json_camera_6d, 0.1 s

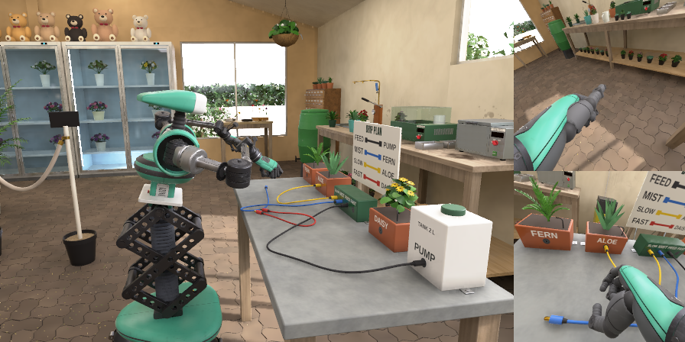R 73 34 1751, 12 81 58, 96 4 -26, 13, tips 17 27 107, 17 67 108, 6 44 74, -10 40 66, -21 39 60. L -103 -106 2216, 36 93 5, -38 20 -90, 0, tips 65 -96 80, 22 -56 84, 5 -57 88, -12 -53 84, -29 -50 73. Base. Camera 1324, -2 -98 -21
{"right": {"position": [0.073, 0.034, 1.751], "rotation": [0.232, -0.591, 0.773, 0.965, 0.039, -0.260], "gripper": 0.013, "thumb": [0.017, 0.027, 0.107], "index": [0.017, 0.067, 0.108], "middle": [0.006, 0.044, 0.074], "ring": [-0.010, 0.040, 0.066], "little": [-0.021, 0.039, 0.060]}, "left": {"position": [-0.103, -0.106, 2.216], "rotation": [0.851, -0.307, -0.427, -0.381, 0.198, -0.903], "gripper": 0.000, "thumb": [0.065, -0.096, 0.080], "index": [0.022, -0.056, 0.084], "middle": [0.005, -0.057, 0.088], "ring": [-0.012, -0.053, 0.084], "little": [-0.029, -0.050, 0.073]}, "base": [0.000, 0.000, 0.000]}

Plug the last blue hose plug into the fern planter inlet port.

{"right": {"position": [0.049, 0.045, 1.791], "rotation": [0.094, -0.610, 0.787, 0.991, -0.018, -0.133], "gripper": 0.013, "thumb": [0.017, 0.027, 0.107], "index": [0.017, 0.067, 0.108], "middle": [0.006, 0.044, 0.074], "ring": [-0.010, 0.041, 0.065], "little": [-0.021, 0.039, 0.060]}, "left": {"position": [-0.103, -0.106, 2.215], "rotation": [0.850, -0.308, -0.427, -0.381, 0.198, -0.903], "gripper": 0.000, "thumb": [0.065, -0.096, 0.080], "index": [0.022, -0.057, 0.084], "middle": [0.005, -0.057, 0.088], "ring": [-0.012, -0.053, 0.084], "little": [-0.030, -0.049, 0.072]}, "base": [0.000, 0.000, 0.000]}
